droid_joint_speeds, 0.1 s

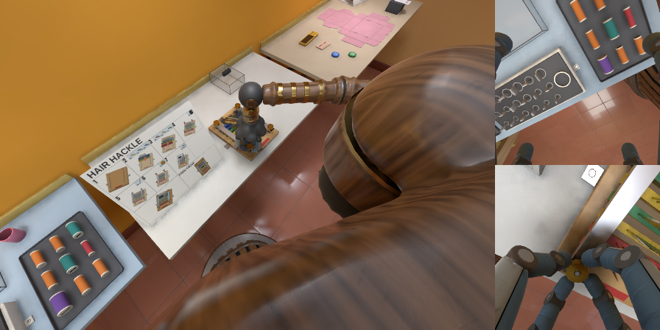R joints 76 74 -107 129 67 -87 146, 484 -319 65, 0 0 -100, 2 -100 0, 27, tips 0 -23 179, 23 -3 179, 3 23 179, -23 3 179. L joints 104 91 -76 118 97 -101 135, 413 621 336, 0 0 -100, 50 -87 0, 195, tips 0 110 179, 110 0 179, 0 -110 179, -110 0 179. Torso joints 340. Base. Camera 88 -35 766, 40 -27 -88, -56 -83 0

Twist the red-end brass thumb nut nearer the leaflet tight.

[0.00, 0.00, 0.00, 0.00, 0.00, 0.00, 0.00, 0.85, 0.000, -0.014, 0.001, 0.015, -0.003, -0.007, -0.007, 0.015, -0.006, -0.016, 0.000, 0.000, 0.00, 0.00, 0.00, 0.00, 0.00, 0.00, 0.00, 0.00, 0.000, 0.000, 0.000, 0.000, 0.000, 0.000, 0.000, 0.000, 0.000, 0.000, 0.000, 0.000, 0.000, 0.000, 0.000, 0.00]
